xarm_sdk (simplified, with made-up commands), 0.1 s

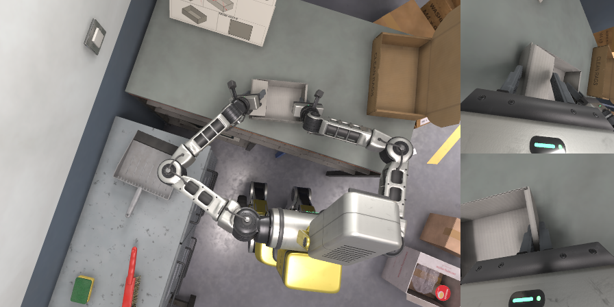R 542 18 30, 59 1 -81, 2 -100 0, 9. L 537 223 77, 60 -40 -69, 2 -86 52, 58. Base. Camera 197 297 1256, 7 0 -100, 11 -99 1
right.set_servo_cartesian([542.4, 17.8, 29.7, 179.9, -36.0, 1.3])
right.set_gripper_position(72)
left.set_servo_cartesian([537.4, 222.9, 76.6, 143.3, -30.2, 21.9])
left.set_gripper_position(448)
base.move(0.0, 0.0, 0.0)

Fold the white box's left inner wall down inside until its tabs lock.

right.set_servo_cartesian([542.4, 17.6, 26.7, 179.8, -36.7, 1.4])
right.set_gripper_position(58)
left.set_servo_cartesian([538.2, 215.7, 76.0, 149.8, -32.3, 18.5])
left.set_gripper_position(447)
